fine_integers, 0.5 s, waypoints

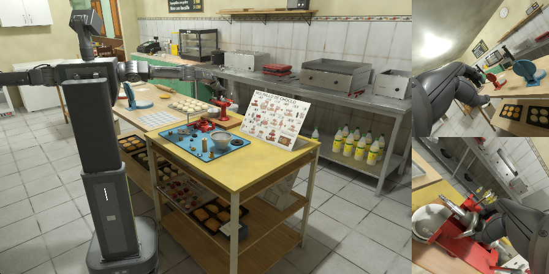R 412 -771 178, -2 -5 -100, 53 -85 4, 27, tips 12 20 105, 20 57 105, 4 63 105, -8 36 47, -19 36 43. L 538 325 347, 56 -35 -75, -74 21 -64, 26, tips 12 -20 104, 20 -58 105, 5 -59 105, -9 -34 56, -18 -33 50. Base. Camera -1466 -372 765, 90 -13 -42, -16 -99 -3
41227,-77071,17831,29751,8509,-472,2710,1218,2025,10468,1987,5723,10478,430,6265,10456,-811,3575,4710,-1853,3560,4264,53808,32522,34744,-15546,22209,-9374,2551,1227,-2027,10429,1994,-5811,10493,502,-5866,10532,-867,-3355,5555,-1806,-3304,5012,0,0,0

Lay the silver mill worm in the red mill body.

41237,-77064,17894,29829,8532,-444,3737,1236,1390,10373,2036,6366,10481,395,6870,10443,-823,3506,4691,-1831,3562,4256,53802,32545,34729,-15552,22211,-9395,2547,1220,-1997,10422,2046,-5885,10460,500,-5860,10535,-873,-3354,5553,-1742,-3315,4955,2,-2,1
